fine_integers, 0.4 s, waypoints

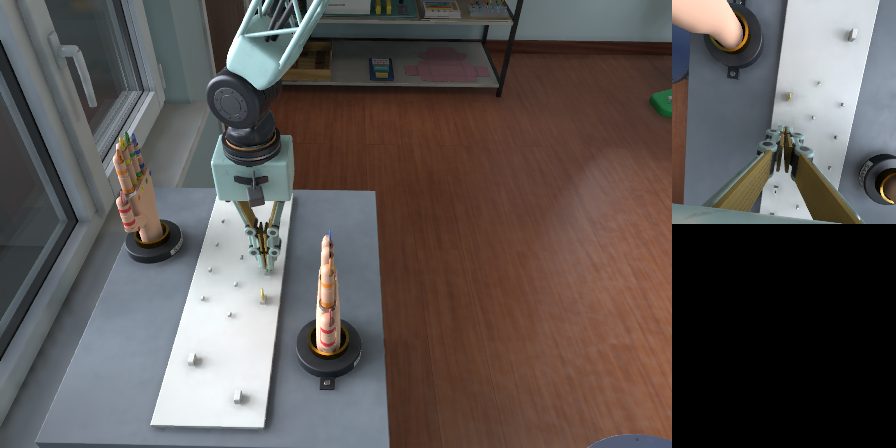R 881 -287 832, -1 0 -100, 100 1 -1, 1. Base. Camera 741 404 1544, 1 -74 -67, -100 -2 1
88102,-28699,83162,-22127,-22239,91,78,0,0,0

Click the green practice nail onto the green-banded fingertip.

85904,-26074,98574,-22128,-22241,96,1,-4,-2,0
